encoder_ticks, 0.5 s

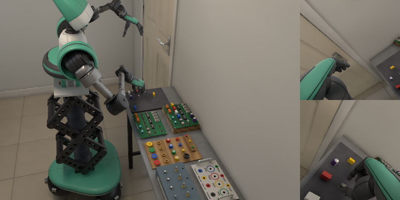R joints 40 21 -77 108 0 -87 78, 402 35 42, 6 0 -100, 100 -1 6, 8, tips 15 30 125, 15 63 126, 6 44 74, -10 40 66, -21 39 59. L joints 83 68 -50 134 74 -97 59, 400 201 390, 0 0 -100, -100 0 0, 96, tips 15 12 123, 21 -106 124, 4 -106 125, -13 -107 122, -28 -104 102. Torso joints 300. Base. Camera 30 -1479 1119, 23 77 -59, 96 -27 2
2501,2285,1172,3276,2049,1060,2939,8,15,30,125,15,63,126,6,44,74,-10,40,66,-21,39,59,2997,2817,1475,3574,2894,939,2725,96,15,12,123,21,-106,124,4,-106,125,-13,-107,122,-28,-104,102,300,0,0,2048

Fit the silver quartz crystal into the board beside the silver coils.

2499,2284,1169,3268,2046,1073,2939,8,15,30,125,15,63,126,6,44,74,-10,41,65,-21,39,59,2997,2817,1475,3574,2894,940,2725,96,15,12,123,21,-106,124,4,-106,125,-13,-107,122,-28,-104,102,300,0,0,2048
